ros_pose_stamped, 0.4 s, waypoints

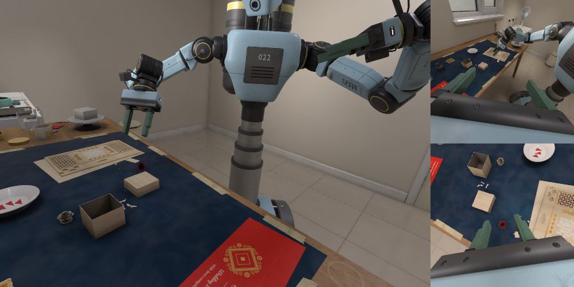R 397 -409 122, 54 -8 -84, -15 -99 0, 51. L 448 82 360, -22 -90 -37, -96 27 -11, 110. Camera 1006 -174 332, -93 1 -36, -2 100 6
right_pose: {position: {x: 0.3968, y: -0.4086, z: 0.1217}, orientation: {x: 0.956, y: -0.071, z: 0.284, w: 0.021}}
right_gripper: {position: 0.0505}
left_pose: {position: {x: 0.4476, y: 0.0817, z: 0.3604}, orientation: {x: 0.473, y: -0.677, z: 0.373, w: 0.422}}
left_gripper: {position: 0.1100}

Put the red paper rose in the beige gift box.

right_pose: {position: {x: 0.4031, y: -0.4034, z: 0.0993}, orientation: {x: 0.961, y: -0.090, z: 0.260, w: 0.027}}
right_gripper: {position: 0.0475}
left_pose: {position: {x: 0.4477, y: 0.0817, z: 0.3604}, orientation: {x: 0.473, y: -0.677, z: 0.373, w: 0.423}}
